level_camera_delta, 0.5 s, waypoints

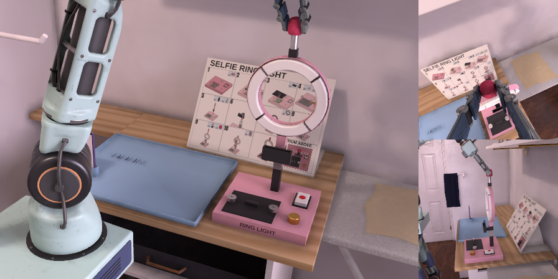R 214 263 1138, 33 81 49, 86 -4 -51, 34. Base. Camera 754, 2 45 89, 100 -5 0

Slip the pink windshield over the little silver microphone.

R501519499500500500466 B500500500
